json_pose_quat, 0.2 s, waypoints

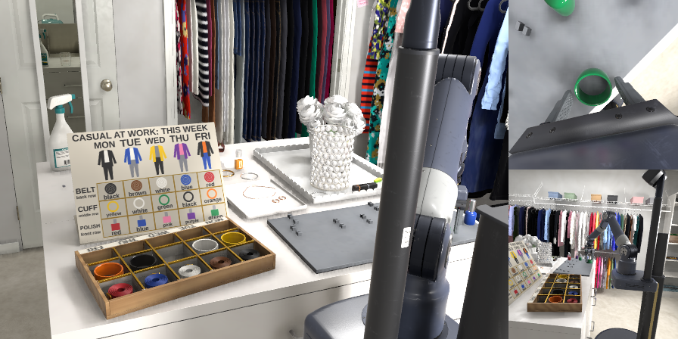R 391 -376 953, 0 0 -100, -59 -81 0, 80. Base. Camera -624 626 1592, 86 -37 -34, -39 -92 3
{"arm": {"position": [0.391, -0.376, 0.953], "rotation": [0.000, -0.950, 0.312, 0.003], "gripper": 0.080}, "base": [0.000, 0.000, 0.000]}

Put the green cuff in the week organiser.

{"arm": {"gripper": 0.041}}
